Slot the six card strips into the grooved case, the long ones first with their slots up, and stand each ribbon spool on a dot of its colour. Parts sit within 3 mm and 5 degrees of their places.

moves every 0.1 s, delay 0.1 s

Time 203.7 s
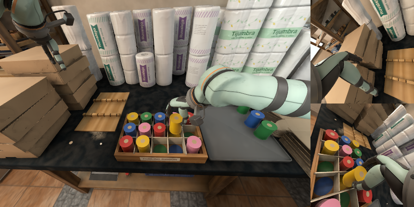C541 R515586318500600500432500574041t513513604i518567605m504567605e599546272 L414539349500600500572500431080t512510603i518411604m503410605e389512272 E514529

R500520498
R500514499
R501510499t501513498i499491499m500497500
R501505498t500504500i500497500m500499500
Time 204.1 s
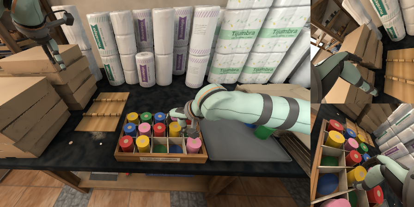C541 R515594318500600500432500574041t513513604i518567605m504567605e599550272 L414538349500600500572500431080t512510603i518411604m503410605e389512272 E514529

Rt500499500i500501500m500501500
Rt500499500i500501500m500501500
Rt500498500i500502500m500502500
Rt500498500i500502500m500503500
Rt500494500i500505500m500505500
R501498499t500495500i500503500m500503500
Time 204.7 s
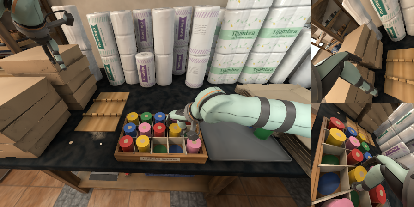C541 R515596318500600500432500574046t513510605i518570605m504569605e600552272 L414539349500600500572500431080t512510603i518411604m503410605e389512272 E514529

Rm500502500
Rt500499500
R501497499t500497500i500502500m500503500
R501490499i500503500m500503500
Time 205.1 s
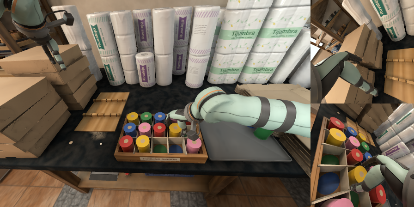C541 R515596318500600500432500574055t513505605i518573605m504573605e600551272 L414539349500600500572500431080t512510603i518411604m503410605e389512272 E514529

R501482499
R504476499500499500500
R511475500500498500500
R528480503500496500500
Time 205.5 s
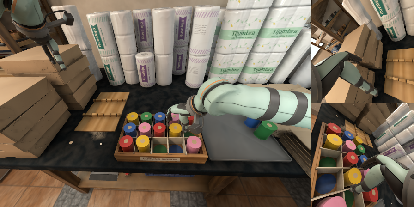C541 R517588318500600500432500573059t513503605i518575605m504575605e600547271 L414539349500600500572500431080t512510603i518411604m503410605e389512272 E514529

R545488507500495500500
R552494508500495500500
R554498508500496500500
R554499508500496500500
